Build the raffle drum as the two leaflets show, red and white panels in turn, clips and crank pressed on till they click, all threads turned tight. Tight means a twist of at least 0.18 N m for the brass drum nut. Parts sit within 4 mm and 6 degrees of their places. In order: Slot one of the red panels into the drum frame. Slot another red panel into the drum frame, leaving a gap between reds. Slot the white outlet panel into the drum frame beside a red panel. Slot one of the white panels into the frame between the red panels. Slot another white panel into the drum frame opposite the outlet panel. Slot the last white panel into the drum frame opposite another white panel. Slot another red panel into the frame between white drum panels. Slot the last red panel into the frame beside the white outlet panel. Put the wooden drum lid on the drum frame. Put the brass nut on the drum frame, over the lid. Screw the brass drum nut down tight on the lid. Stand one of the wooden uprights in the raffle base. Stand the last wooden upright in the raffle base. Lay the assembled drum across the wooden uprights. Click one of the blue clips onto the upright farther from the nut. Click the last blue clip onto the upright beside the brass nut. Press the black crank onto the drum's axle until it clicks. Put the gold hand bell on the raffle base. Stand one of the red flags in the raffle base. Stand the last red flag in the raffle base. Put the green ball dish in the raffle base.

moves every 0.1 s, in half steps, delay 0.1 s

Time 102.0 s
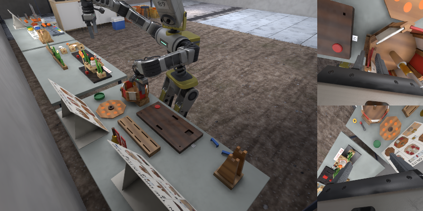C539 R395583540500600500510500400110e435555594 L468673506500600500436500577031e490593442

L468444491500474500500
L444442483500462500512
L419456475500452500500
L402476470500446500512e488494514
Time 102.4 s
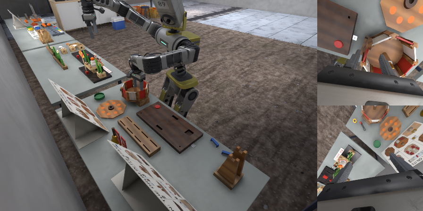C539 R395583540500600500510500400110e435555594 L461662504500600500423500564055e491587441

L393498468500444500500e480502524
L389514468500446500507e471516533
L391530468500446500500e466530540
L395542469500444502500e467536544
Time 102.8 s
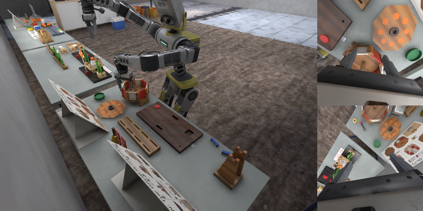C539 R395583540500600500510500400110e435555594 L439660497500600500404500528074e487588446

L404556472500444502500e464542553
L414566474500446502500
L436574481498454502500
L458572489498466502500
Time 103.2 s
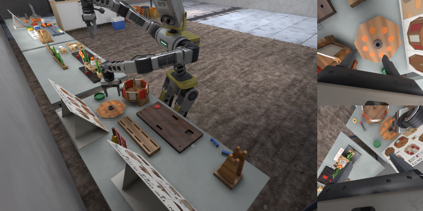C539 R395583540500600500510500400110e435555594 L418671490500600501401500487074e479597457

L477556496500480502500
L491534497500490500500
L498516498
hold
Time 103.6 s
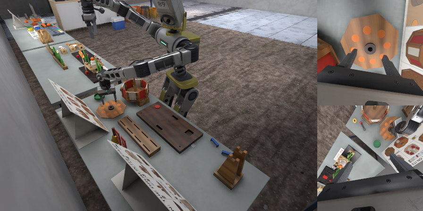C539 R395583540500600500510500400110e435555594 L412683488500600501405500469074e477606465

hold
hold
hold
L500520500
L500540500
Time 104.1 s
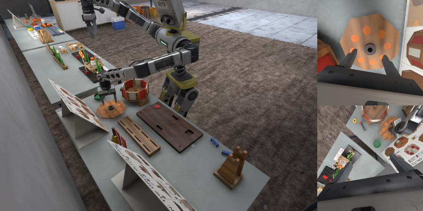C539 R395583540500600500510500400110e435555594 L412684488500600501405500470074e477607465

L502548502498502500500
L500544500
L500530500
L500516500
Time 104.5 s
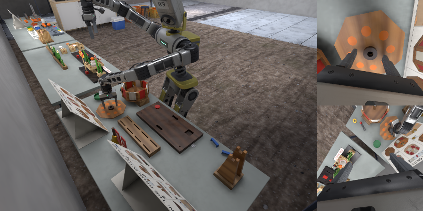C539 R395583540500600500510500400110e435555594 L412693488500600500404500470074e477612468

hold
hold
L500500500500500500460
L500500500500500500460
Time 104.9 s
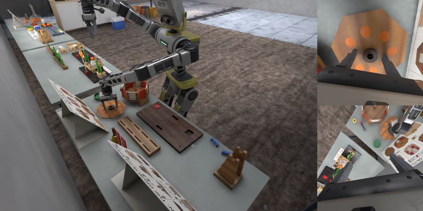C539 R395583540500600500510500400110e435555594 L412695488500600500404500470074e477614469

L500500500500500500460
L500500500500500500462
hold
hold
L500474500
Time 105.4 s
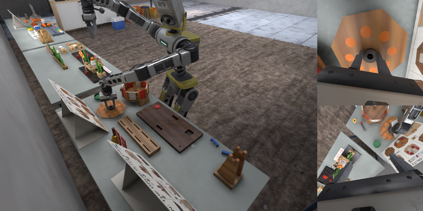C539 R395583540500600500510500400110e435555594 L412695488500600500404500470039e477614469

L502446502e501458473
L502416502e502440467
L506398501e502436467
L507388505e509432468
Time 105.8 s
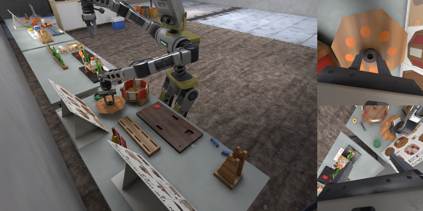C539 R395583540500600500510500400110e435555594 L412682489499600500404499470039e477607465

Re500500498 L512388508500502500500e508434474
L517386513502510500500e512434476
L521388517500516500500e509436484
L528392524500524500500e514438485
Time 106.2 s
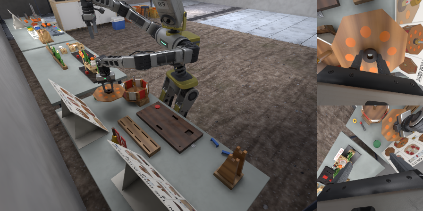C539 R395583540500600500510500400110e435555594 L415657491499600500403499475039e479592459

L536396530500532498500
L547406537500534498500
L556418545500534500500
L568436555500536500500e517456493
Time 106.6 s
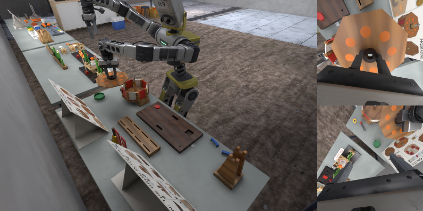C539 R395583540500600500510500400110e435555594 L424636498499600500400499497039e482580456

L578456564500536498500
L583484567500536498500
L581506569502536500500
L576532564502534500500e495502507
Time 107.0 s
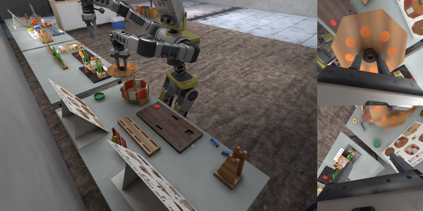C539 R395583540500600500510500400110e435555594 L441628512499600499403499525039e485573455

L566552556500532498500
L547558539500524498500
L526556524502516500500
L512542510502508500500
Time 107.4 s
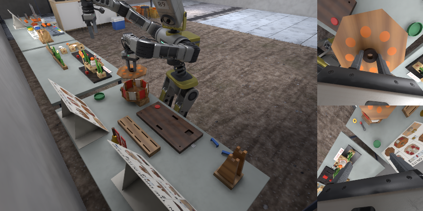C539 R395583540500600500510500400110e435555594 L453639522500600500410500544039e483575457

L505524503500504500500
L500508500
hold
hold
